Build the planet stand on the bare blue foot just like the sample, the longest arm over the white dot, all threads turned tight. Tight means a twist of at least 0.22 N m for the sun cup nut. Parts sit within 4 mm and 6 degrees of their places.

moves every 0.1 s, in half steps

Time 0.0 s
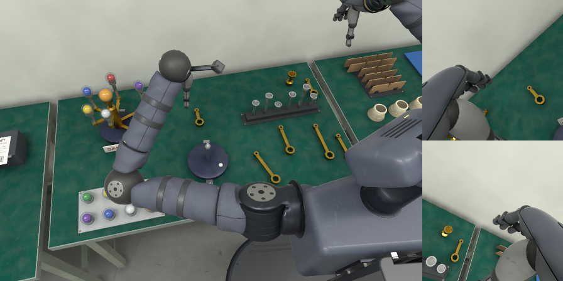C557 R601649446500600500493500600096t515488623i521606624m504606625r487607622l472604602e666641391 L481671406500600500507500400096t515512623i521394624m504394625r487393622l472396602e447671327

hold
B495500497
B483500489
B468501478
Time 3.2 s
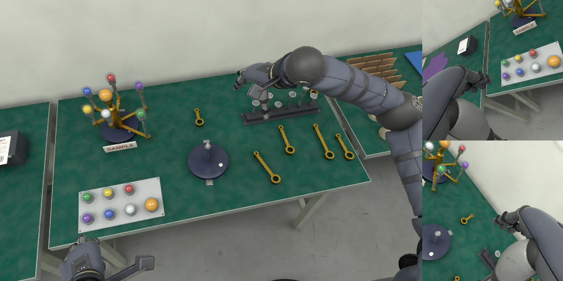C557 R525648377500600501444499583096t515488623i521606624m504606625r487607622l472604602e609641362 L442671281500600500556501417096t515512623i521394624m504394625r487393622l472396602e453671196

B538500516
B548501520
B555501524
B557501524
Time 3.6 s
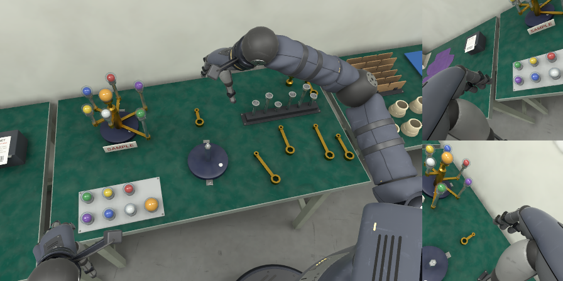C557 R505649389500600500439500579096t515488623i521606624m504606625r487607622l472604602e590641379 L428671289500600500561500421096t515512623i521394624m504394625r487393622l472396602e444671205

B555501523
R501498497 B549501521
L503498496 B540501517
R504496495 L503498496 B527500511
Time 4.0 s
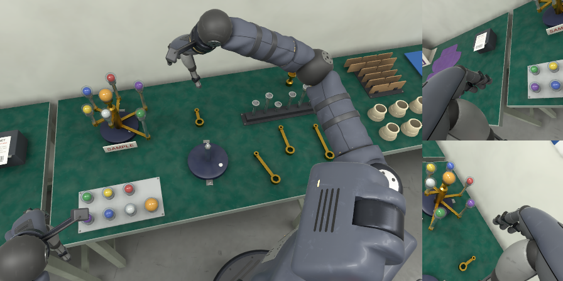C557 R482650402500600500434500575096t515488623i521606624m504606625r487607622l472604602e568641397 L412672297500600500566500425096t515512623i521394624m504394625r487393622l472396602e433670213

B512500505
R511494494
hold
hold
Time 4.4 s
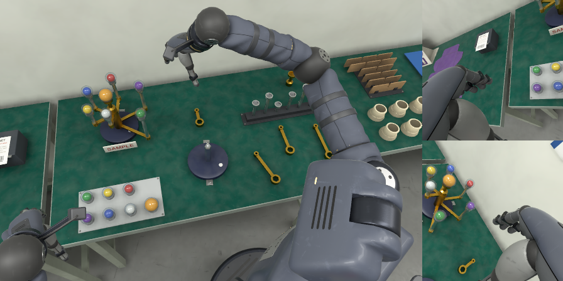C557 R480649402500600500433500574096t515488623i521606624m504606625r487607622l472604602e565641399 L411671297500600500567500426096t515512623i521394624m504394625r487393622l472396602e432671214

hold
hold
hold
hold
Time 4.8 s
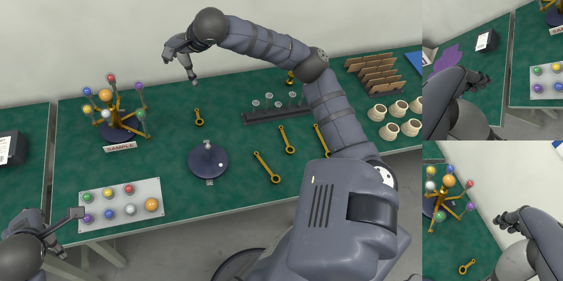C557 R479649403500600500433500575096t515488623i521606624m504606625r487607622l472604602e565641399 L410672297500600500567500426096t515512623i521394624m504394625r487393622l472396602e432671214

hold
hold
hold
hold
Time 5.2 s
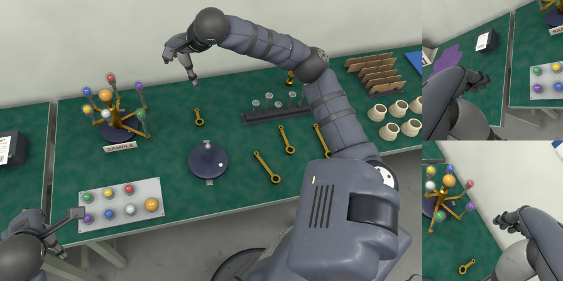C557 R479649403500600500433500575096t515488623i521606624m504606625r487607622l472604602e565641399 L410671297500600500567500425096t515512623i521394624m504394625r487393622l472396602e432671214

Ri501500500m501500500r500484501l500495502
Ri502500500r500456492l502471507
Ri502500500m502500500r502439465l506443491
Rr503454448l507443463
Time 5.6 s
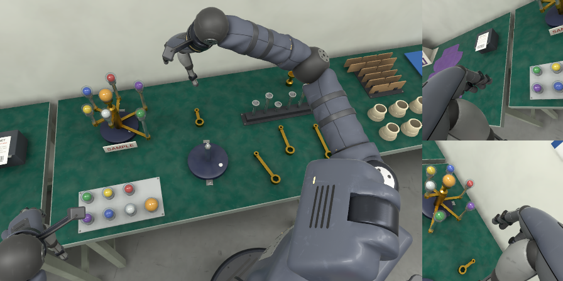C557 R480649403500600500433500575096t515488623i523605624m506606625r489549599l476556602e565641399 L410671297500600500567500425096t515512623i521394624m504394625r487393622l472396602e432671214

Rl504469455
Rl501493468
Rl500500490
Rr500501496l501500495
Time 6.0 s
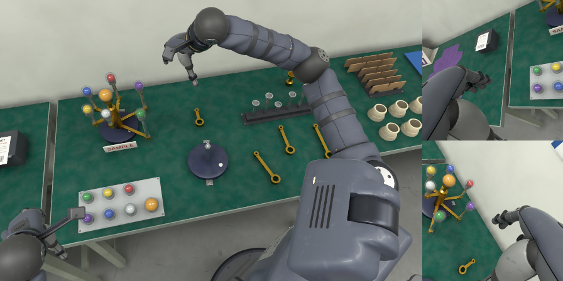C557 R480649403500600500433500575096t515488623i523606624m506606625r490539570l479538562e565641399 L410671297500600500567500425096t515512623i521394624m504394625r487393622l472396602e432671214

Rr500501496
R499502498498500501500l500500499
R499504494495498503500l500501500
R500508491490496503500
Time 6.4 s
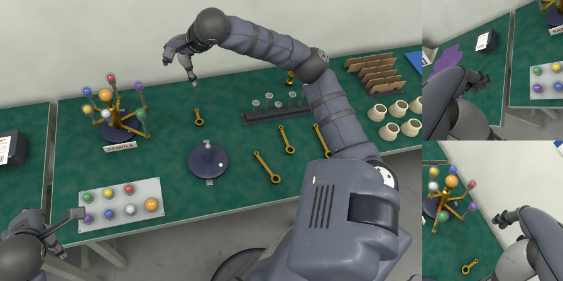C557 R479650402499600497433501574096t515488623i523606624m506606625r490540566l479539560e565641399 L410671297500600500567500426096t515512623i521394624m504394625r487393622l472396602e432671214

R498510488488496504500e509504504
R498510483485494506500e512506505
R499512480481494507500e514508506
R499514476477494507500e517510507
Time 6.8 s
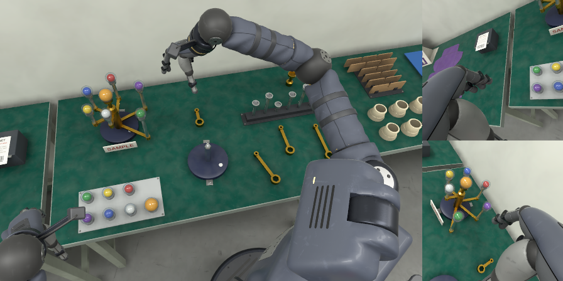C557 R479653397495599484429507570096t515488623i523606624m506606625r490540566l479540560e567643400 L410671297500600500567500426096t515512623i521394624m504394625r487393622l472396602e432671214

R499512471473492509500e515512508
R500512466470492511500e521516510
R501510463467492510500e522516509
R504504460463492512500e522518509
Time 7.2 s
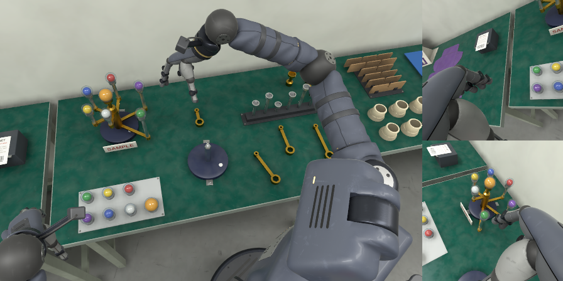C557 R478655388489591461424518563096t515488623i523606624m506606625r490540566l479540560e572646402 L410671297500600500567500426096t515512623i521394624m504394625r487393622l472396602e432671214

R507500456459494512500e525520509
R508496455455496512500e530520509
R510488454451496514500e531520509
R515482454447496514500e531524509
